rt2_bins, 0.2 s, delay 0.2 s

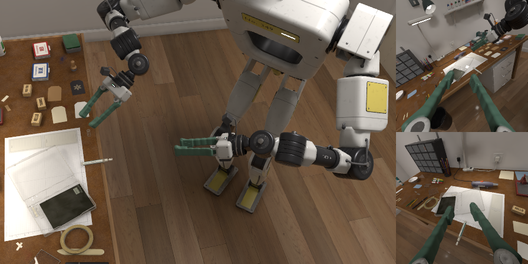R 654 -398 215, 83 -25 -50, -29 -96 0, 42. L 635 -43 297, 34 -88 -33, -87 -17 -45, 42. Camera 1369 333 1386, -58 -26 -77, -50 86 9

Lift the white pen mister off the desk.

0 125 128 125 129 130 122 168 131 120 128 129 129 125 168
